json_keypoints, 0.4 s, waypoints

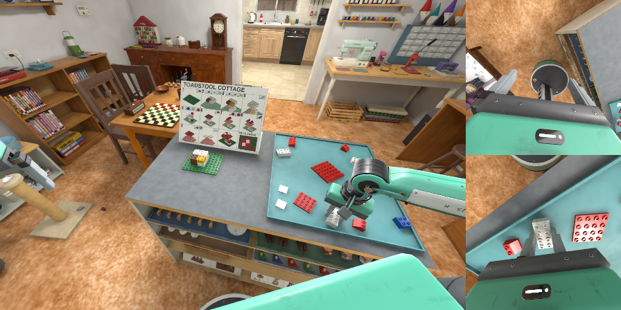R 326 -409 25, 1 0 -100, 73 68 1, 31. L 416 379 265, -1 0 -100, 39 -92 0, 110. Base. Camera 134 -18 560, 71 -16 -68, -22 -98 0
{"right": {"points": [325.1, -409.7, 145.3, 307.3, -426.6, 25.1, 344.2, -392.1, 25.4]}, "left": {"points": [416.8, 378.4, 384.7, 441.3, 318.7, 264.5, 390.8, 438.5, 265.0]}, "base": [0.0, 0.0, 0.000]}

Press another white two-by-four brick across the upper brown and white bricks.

{"right": {"points": [326.1, -408.8, 166.4, 319.7, -415.3, 46.3, 334.3, -401.6, 46.5]}, "left": {"points": [417.0, 378.4, 384.7, 441.6, 318.7, 264.4, 391.0, 438.5, 264.9]}}
